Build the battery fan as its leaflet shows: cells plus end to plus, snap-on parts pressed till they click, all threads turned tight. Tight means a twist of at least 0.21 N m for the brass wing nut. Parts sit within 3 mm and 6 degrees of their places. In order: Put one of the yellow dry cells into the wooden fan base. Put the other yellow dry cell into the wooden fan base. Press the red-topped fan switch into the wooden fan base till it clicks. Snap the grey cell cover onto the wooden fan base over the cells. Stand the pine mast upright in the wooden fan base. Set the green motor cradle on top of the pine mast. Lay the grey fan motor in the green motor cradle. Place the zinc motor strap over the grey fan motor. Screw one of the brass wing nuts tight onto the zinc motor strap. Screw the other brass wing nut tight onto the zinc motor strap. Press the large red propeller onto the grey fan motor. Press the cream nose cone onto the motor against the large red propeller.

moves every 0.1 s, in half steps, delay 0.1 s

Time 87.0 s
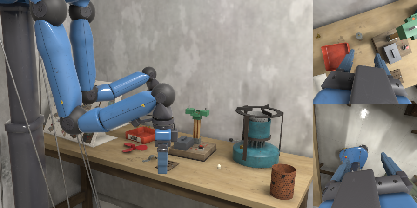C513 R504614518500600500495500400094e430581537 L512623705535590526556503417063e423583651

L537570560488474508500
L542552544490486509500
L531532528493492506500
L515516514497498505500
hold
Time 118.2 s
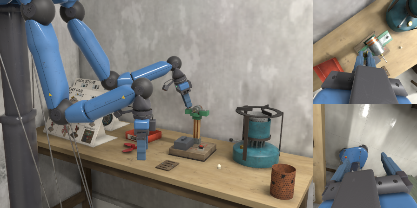C513 R487614545500600500495500400094e413581564 L541607691535594504513499401013e444573681

L500502500500510500500
hold
hold
L500500500500500500513
hold
hold
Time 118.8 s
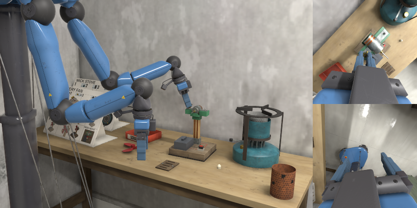C513 R487614545500600500495500400094e413581564 L541607691535593502505500400013e444573681

hold
hold
L500500500
L498496501
L498478501
L500462500500498500500
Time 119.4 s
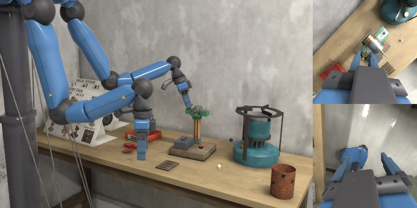C513 R487614545500600500495500400094e414581564 L541607691535594502505500400026e444573681

L502466499496486501497
L500478500490474503500
L502488499485458505500
L502498501479444506500
L502502501478436509500
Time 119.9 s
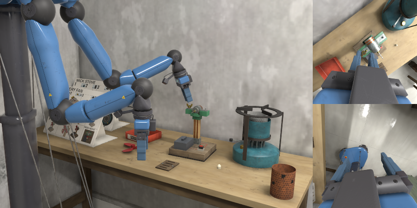C513 R487614545500600500495500400094e413581564 L542600691532595502531491405023e448570681

L502502501480434508500
L500500500481434506500
L499502498481434506500
L502500499481432508500
L500500500484432509500
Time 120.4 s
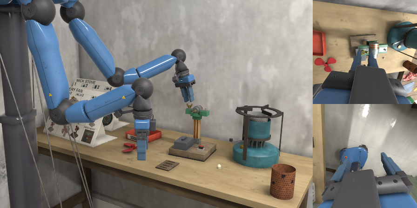C513 R487614545500600500495500400094e413581564 L542601691525597501581480446023e452568682

L500500500484432509500
L500500500485432507500
L500500500488432508500
L500498500488432508500
L500498500488432508500
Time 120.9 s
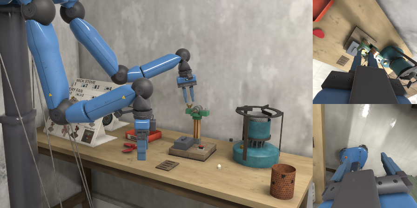C513 R487614545500600500495500400094e413581564 L542601691516599501598484510023e457564682

L498500501490430509500
L498498501492430509500
L498498501492432509500
L498498501494432508500
L500496500496432507500
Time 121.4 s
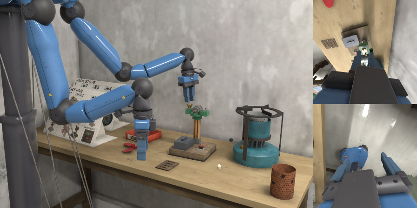C513 R487614545500600500495500400094e413581564 L542601691507600500571495570023e461561683

L498498499497440509500
L498498499498452507500
L500498500499468504500
L498502501499482502500
L498518501
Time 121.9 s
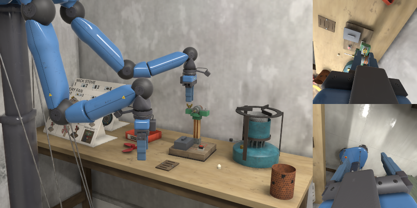C513 R487614545500600500495500400094e413581564 L542600691501600499533500594023e463559683

L500532500500506500477
L500524500502548499500
L500508500502592499500
L500500500500610500500
L499498498500612500500
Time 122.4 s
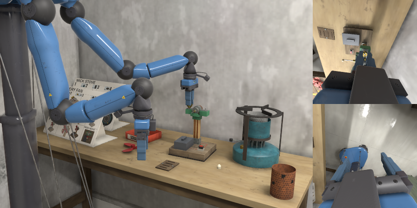C513 R487614545500600500495500400094e413581564 L542605691501600500571500570003e463559683

L498498499500612500500
L498498501500612500500
L500498500499612498500
L500498500499612498500
L498498501502612499500
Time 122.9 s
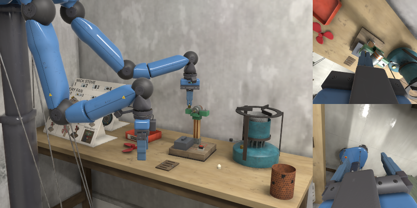C513 R487614545500600500495500400094e414581564 L542605691501600499595499470003e463560683

L498498501502612499500
L499498498500612500500
L500498500500612500500
L500498500500614500500
L500498500502614499500
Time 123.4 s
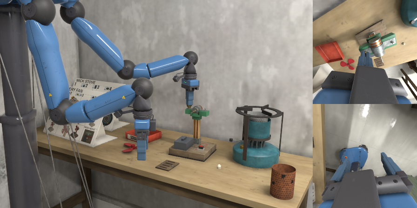C513 R487614545500600500495500400094e414581564 L542605691500600500518500402003e463559683

L498498501502612499500
L498498499500612500500
L499498498499612498500
L500498500499612498500
L500498500502614499500
